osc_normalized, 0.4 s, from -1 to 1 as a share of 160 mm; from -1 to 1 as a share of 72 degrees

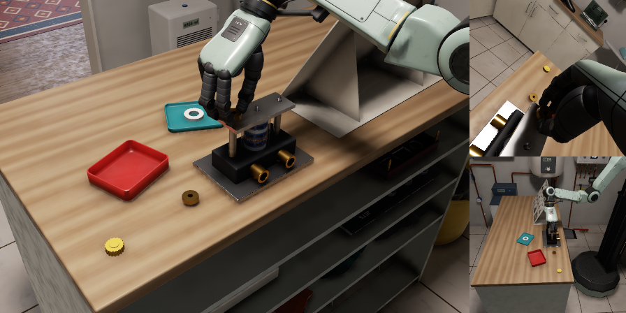R 632 82 149, 1 -1 -100, 18 98 -1, 19, tips 18 36 148, 31 75 150, 7 74 149, -14 52 68. Camera 208 685 628, 45 -64 -62, -81 -58 2

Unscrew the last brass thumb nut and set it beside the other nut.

[-0.003, 0.000, 0.007, 0.001, 0.002, 0.172, 0.63, -0.018, -0.142, 0.043, 0.012, 0.079, 0.024, -0.003, 0.054, 0.024, 0.000, 0.000, 0.000]
